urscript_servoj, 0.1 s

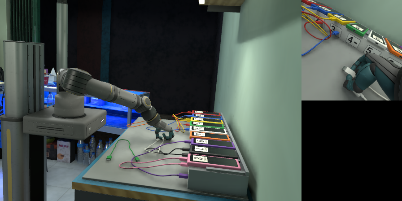R joints 66 83 73 122 58 -39 -102, 491 79 856, -3 34 -94, 100 3 -2, 6, tips 15 25 91, 15 51 92, 5 37 62. Torso joints 587. Base. Camera 618 -1150 1250, -16 97 -17, 98 17 6
servoj([1.1440, 1.4430, 1.2656, 2.1220, 1.0041, -0.6739, -1.7724])
rq_move(236)
set_thumb([0.015, 0.025, 0.091])
set_index([0.015, 0.051, 0.092])
set_middle([0.005, 0.037, 0.062])
set_torso([0.587])
set_base([0.000, 0.000, 0.0000])

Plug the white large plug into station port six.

servoj([1.1429, 1.4452, 1.2634, 2.1214, 1.0012, -0.6741, -1.7710])
rq_move(255)
set_thumb([0.015, 0.031, 0.088])
set_index([0.016, 0.045, 0.088])
set_middle([0.005, 0.037, 0.059])
set_base([0.000, 0.000, 0.0001])
